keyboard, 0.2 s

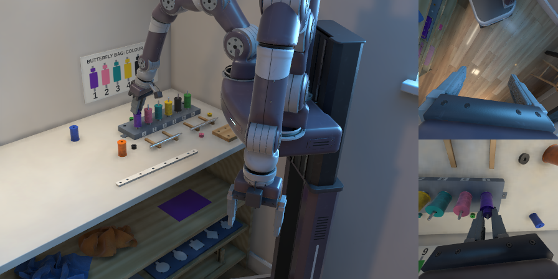R -261 794 1675, -27 95 17, -53 0 -85, 19. L 125 665 823, 0 100 1, 95 0 -31, 94. Base. Camera 1704, 2 48 88, 100 -4 0

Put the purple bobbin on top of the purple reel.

R> a1 r1 x8
